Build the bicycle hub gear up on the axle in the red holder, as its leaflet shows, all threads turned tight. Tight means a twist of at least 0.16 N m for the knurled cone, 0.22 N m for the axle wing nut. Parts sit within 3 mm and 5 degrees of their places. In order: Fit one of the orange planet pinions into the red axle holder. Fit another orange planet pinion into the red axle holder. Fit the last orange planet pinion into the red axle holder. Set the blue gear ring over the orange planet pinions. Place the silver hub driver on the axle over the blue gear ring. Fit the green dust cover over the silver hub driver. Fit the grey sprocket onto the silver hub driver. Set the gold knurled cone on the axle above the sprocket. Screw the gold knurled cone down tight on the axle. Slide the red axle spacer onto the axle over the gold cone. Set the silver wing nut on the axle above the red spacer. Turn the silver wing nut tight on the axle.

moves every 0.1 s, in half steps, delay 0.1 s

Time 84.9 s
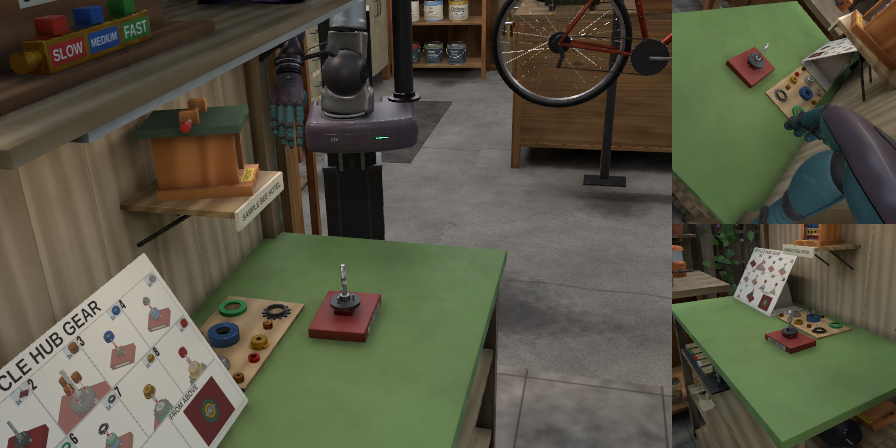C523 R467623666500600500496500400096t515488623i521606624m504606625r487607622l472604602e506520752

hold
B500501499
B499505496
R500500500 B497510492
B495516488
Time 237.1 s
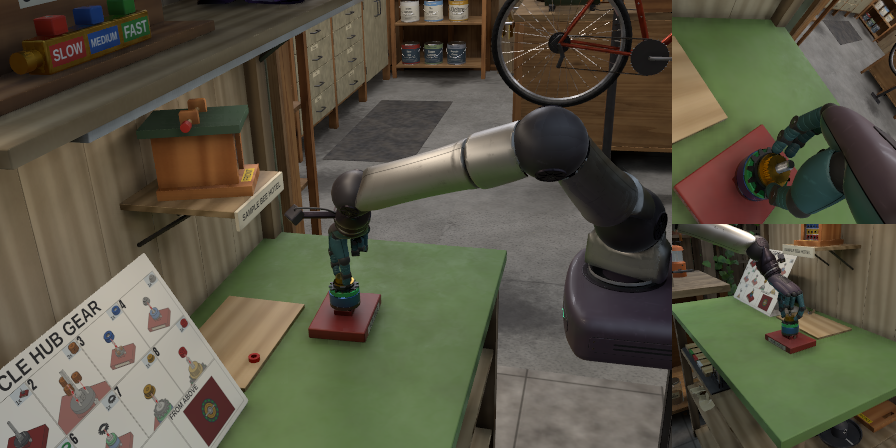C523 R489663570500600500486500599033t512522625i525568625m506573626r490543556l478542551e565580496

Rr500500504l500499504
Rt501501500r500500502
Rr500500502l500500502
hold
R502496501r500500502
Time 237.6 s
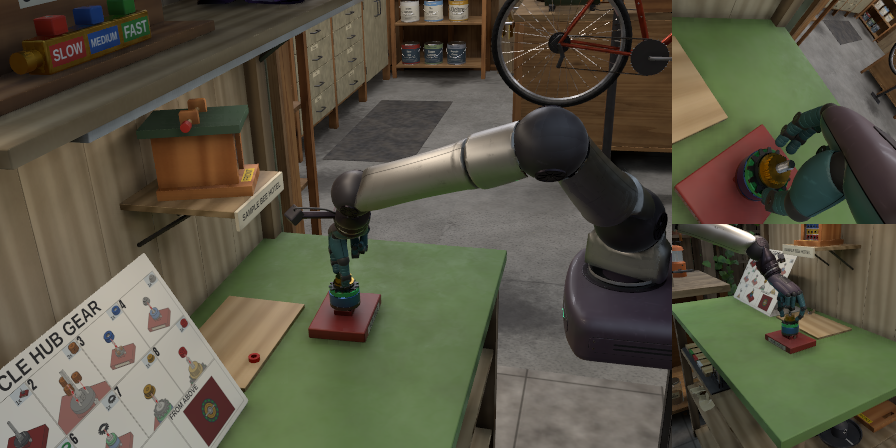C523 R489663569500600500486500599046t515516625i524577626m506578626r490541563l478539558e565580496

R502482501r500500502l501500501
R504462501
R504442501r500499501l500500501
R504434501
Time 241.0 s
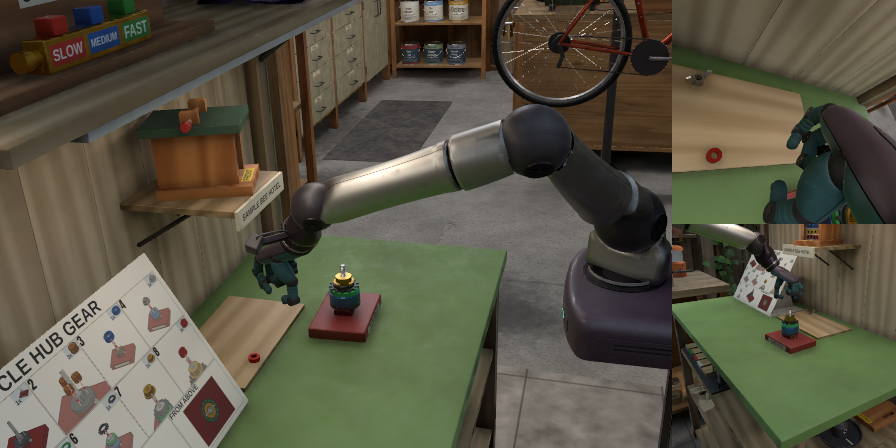C523 R458663543500600500434500575021t516522606i517572608m507544574r490540566l479539559e560580501

R445590469499476502500t501503499i501495498m500500499r500500498l500500499
R463582481499484502500t501501500i500499500m500500499r500500499l500499500
R477568488499488502500t500502499i500496499
R489544496t500499501i500502501m500500501r500500501l500500501
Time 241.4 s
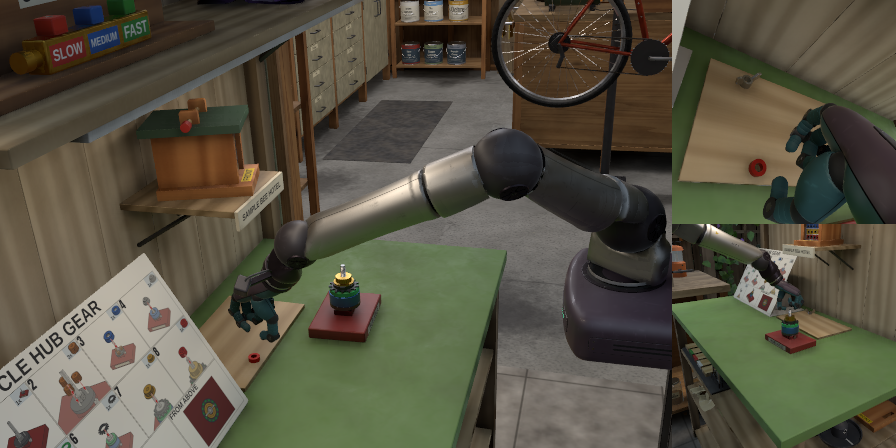C523 R449678538500600500424500565017t517524606i517569607m506544574r490540565l479539559e551588503

hold
hold
hold
hold
R502514501
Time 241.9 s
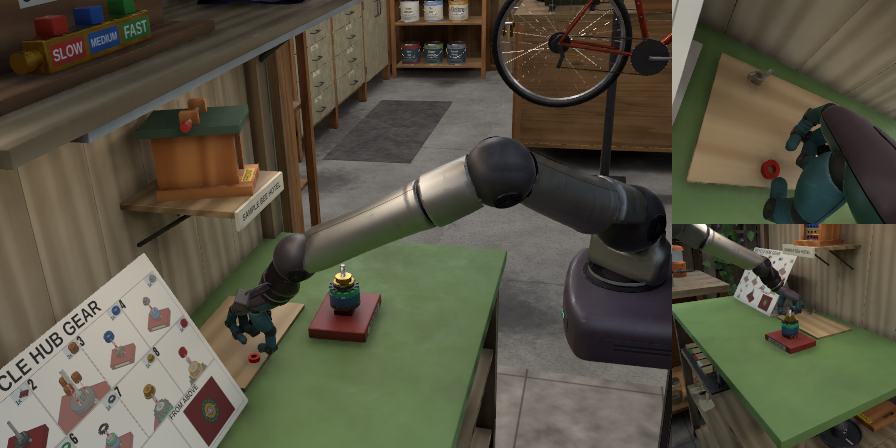C523 R448682537499600500423499564019t517523607i517570608m506544574r490540566l479539560e549591503

R502528501
R502534501
R502528501
R502518501
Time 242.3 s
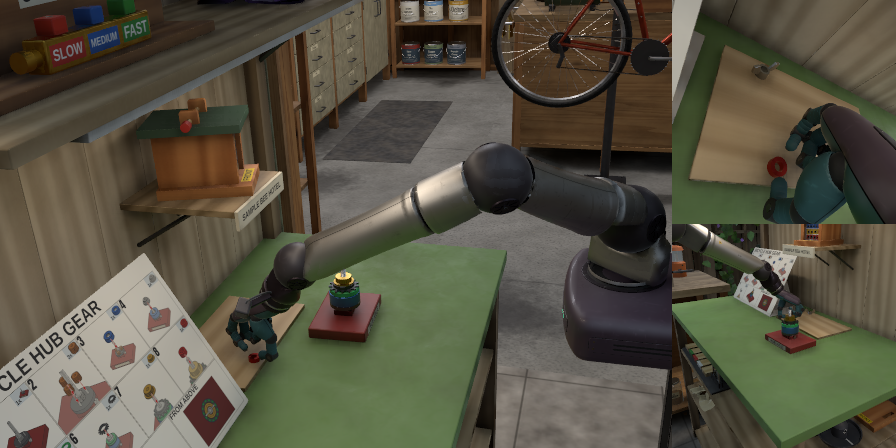C523 R448686537500600500423500564019t517523607i517570608m506544574r490540566l479539560e548593503

R504512501498500499500
hold
hold
hold
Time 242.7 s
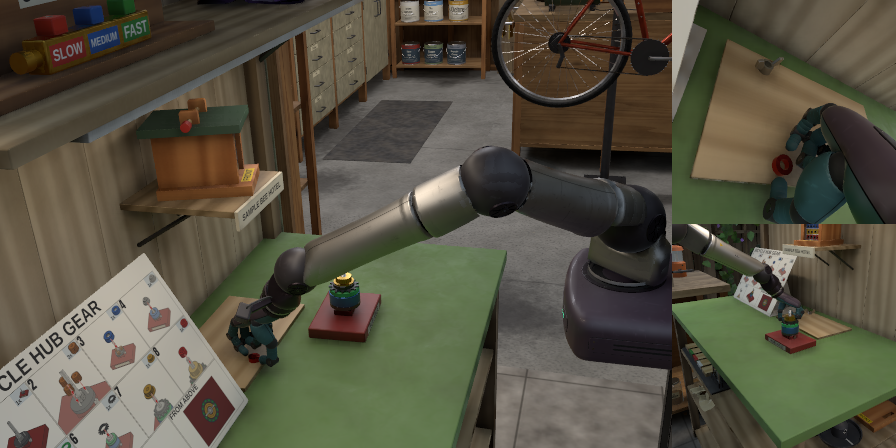C523 R448688537500600500423500564019t517523607i517570607m506544574r490540566l479539560e547595503

Rt500505500i500495501
hold
R502500501i500495500
Rt501502500i501495500
Ri501495500
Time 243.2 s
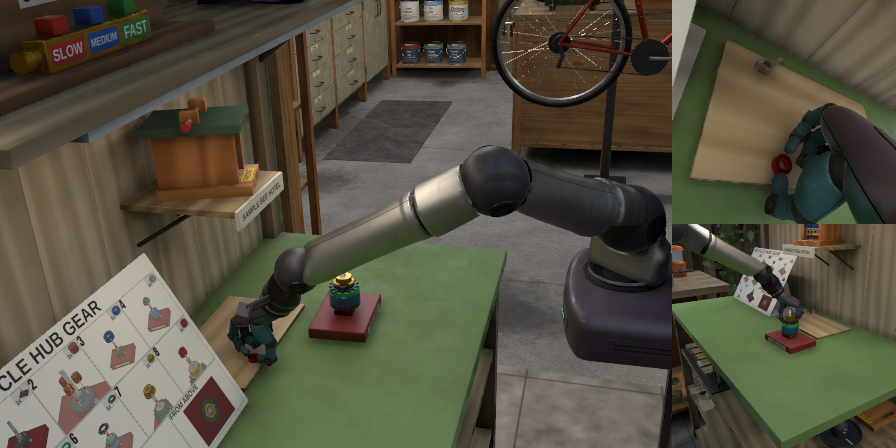C523 R448688538500600500423500564012t517528607i517566608m506544574r490540566l479539560e547595503

Rt500497500i501495500
Ri500495500
Ri500495500
Ri500495500
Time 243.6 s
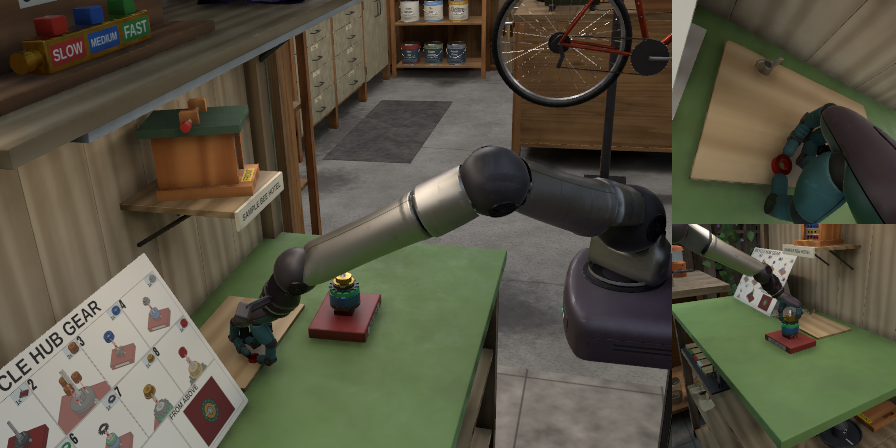C523 R448688538500600499423500564011t517527607i518562608m506544574r490540566l479539560e547595503

Ri501495500
Rt500501500i500499500
Rt500504499i500498499m500500499r500500499l500500499
Rt500505498i500497498m500500497r500500497l500500497
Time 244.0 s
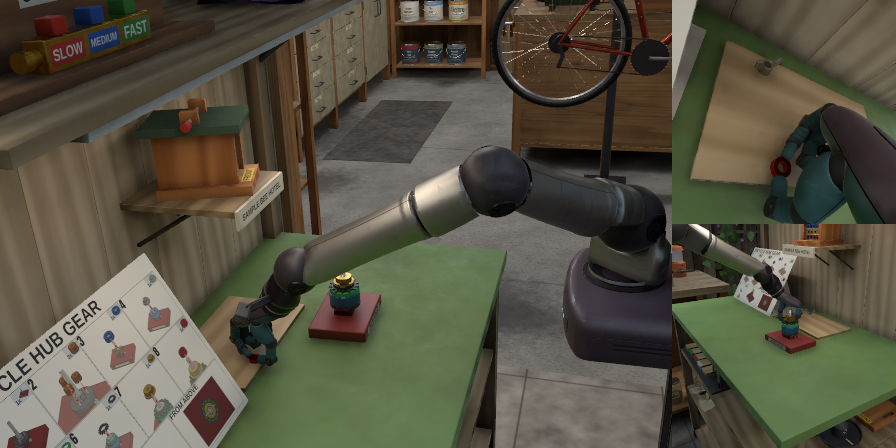C523 R448688538500600500423500564011t517525607i518558608m506544574r490540566l479539560e547595503

Rl501500497
Rt500503498i501495498m500500497r500500497
Rt500503499m500500497r500500497l501501498
Rm500500497r500500497l500500498
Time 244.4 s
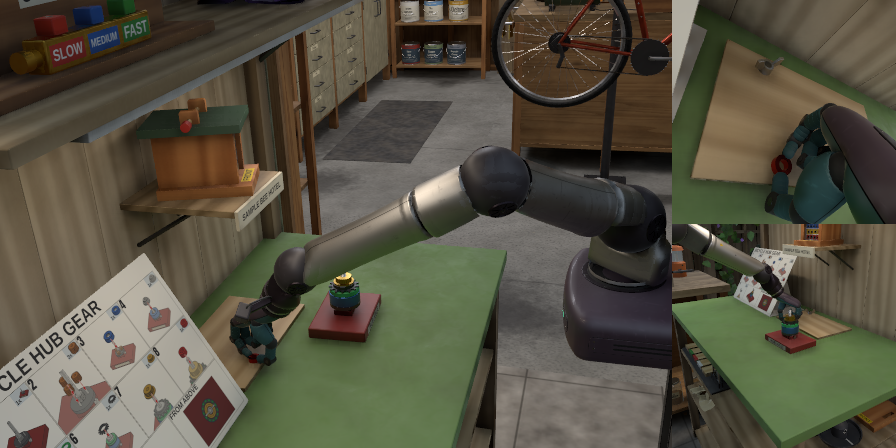C523 R448688537500600499423500564008t518528606i518559608m507544571r490540563l479539557e547595503

hold
Rm500500497r500501497l500500498
hold
R502498501
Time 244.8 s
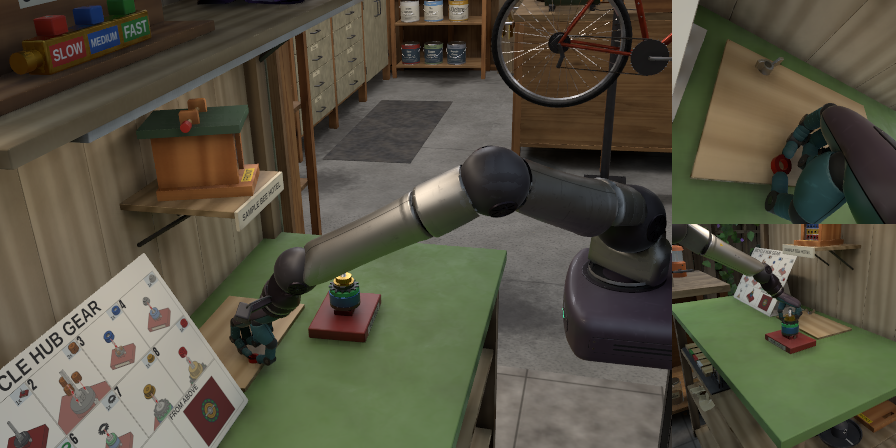C523 R448688537500600500423500564008t518529607i518559608m507544567r490540559l479540554e547595503

R502484501m500501498r499501499l500501499
R504468501
R511444509500498500500
R523426518500494500500m500500499r500501499l500501499
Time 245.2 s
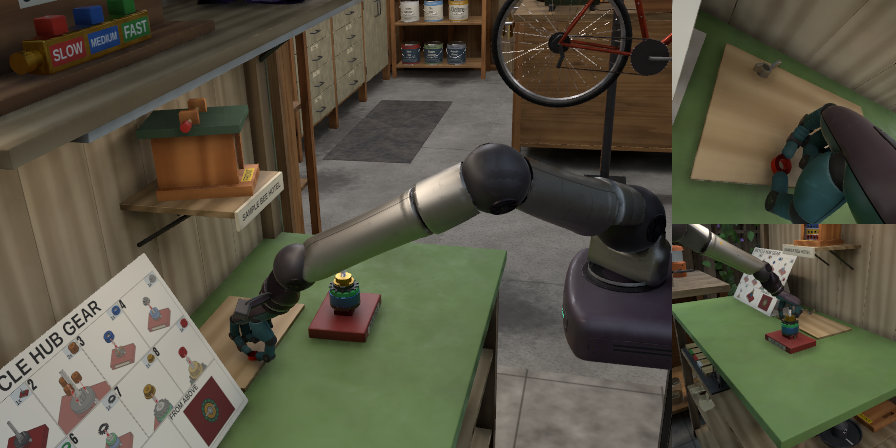C523 R448685537500600499423500564008t518529607i518560608m507545565r490541558l478541553e548594503

R537408530500490500500
R552400542500486500500
R566398555500482500500
R578404564500478500500
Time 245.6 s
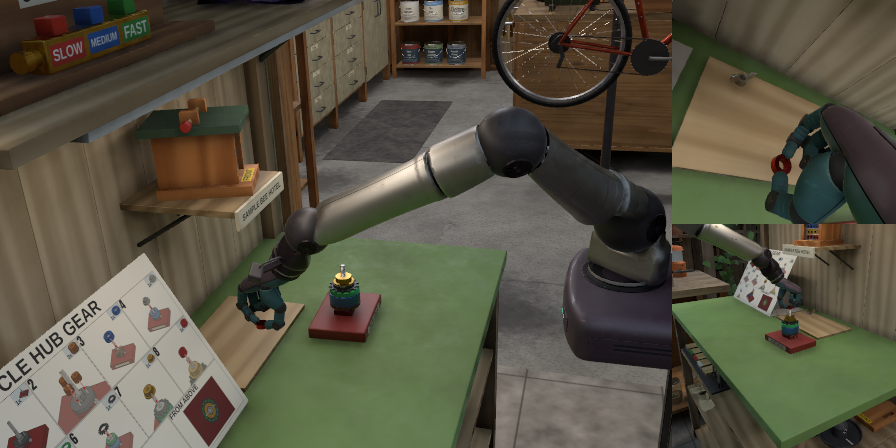C523 R454671542500600500419500559008t518529607i518560608m507545564r490542557l478542552e554582507

R590416571500474500500
R597426576500472500500
R598428578500472500500
R598430578500474500500
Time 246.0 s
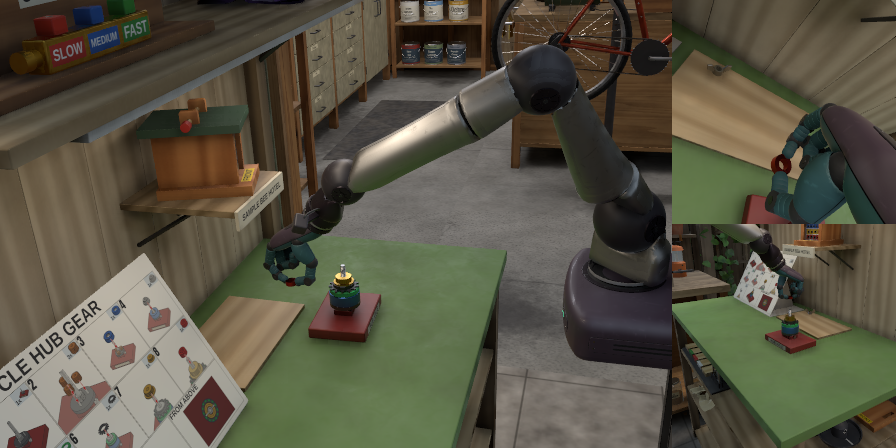C523 R468657554500600500412500547008t518529607i518560608m507545564r490542557l478542552e566564519

R596438577500472500500
R595454575501470498500e587450589
R577496561501472498500
R554538543500474500500
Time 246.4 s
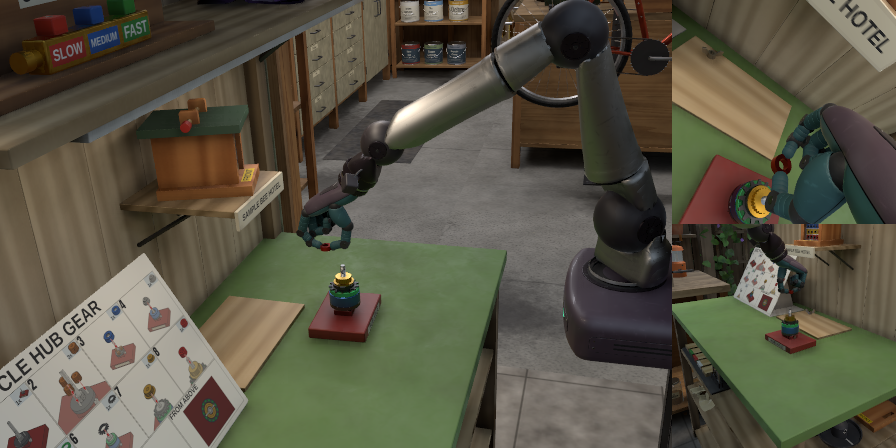C523 R482648565500600500406500534008t518529607i518560608m507545564r490542557l478542552e582551536

R530562523500482500500
R514560512500488500500
R507538505
hold
